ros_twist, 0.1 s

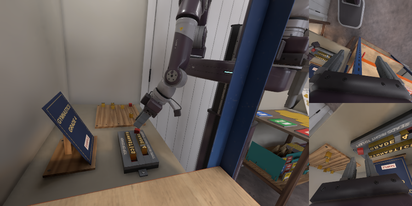R 399 -114 923, 34 -40 -85, 64 76 -10, 28. L 269 209 1111, 0 0 -100, 0 100 0, 94. Base. Camera 672 307 1166, -60 -74 -30, -79 60 11

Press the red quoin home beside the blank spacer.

right_twist: {linear: {x: 0.017, y: -0.009, z: 0.011}, angular: {x: 0.52, y: 0.76, z: -0.13}}
right_gripper: {position: 0.028}
left_twist: {linear: {x: 0.000, y: 0.000, z: 0.000}, angular: {x: 0.00, y: 0.00, z: 0.00}}
left_gripper: {position: 0.094}
cmd_vel: {linear: {x: 0.000, y: 0.000}, angular: {z: 0.00}}
